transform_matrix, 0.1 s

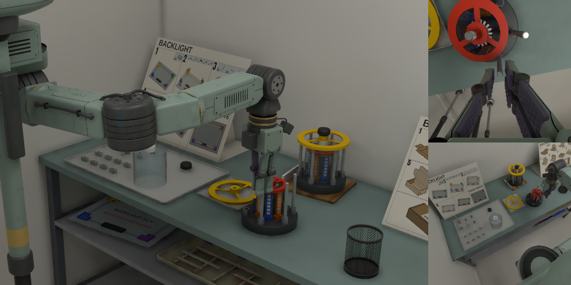R 584 -398 128, -1 -1 -100, -22 -98 2, 16. Camera -604 -1301 827, 70 61 -37, 67 -75 2
matrix: 0.975 -0.220 -0.011 0.584 -0.220 -0.975 -0.014 -0.398 -0.008 0.016 -1.000 0.128; gripper: 0.016

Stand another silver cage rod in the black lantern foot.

matrix: 0.975 -0.220 -0.011 0.584 -0.220 -0.975 -0.014 -0.398 -0.008 0.016 -1.000 0.135; gripper: 0.022
